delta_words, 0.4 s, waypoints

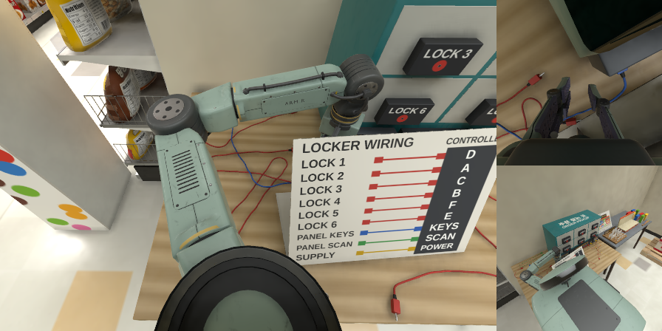R 230 498 421, 6 99 9, 86 -1 -50, 31. Base. Head 0 53. Camera 561, 0 80 60, 100 0 0

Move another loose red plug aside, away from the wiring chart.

R left 49 up 7 away 32 tipnear 3 cw 32 tipleft 3 close 1
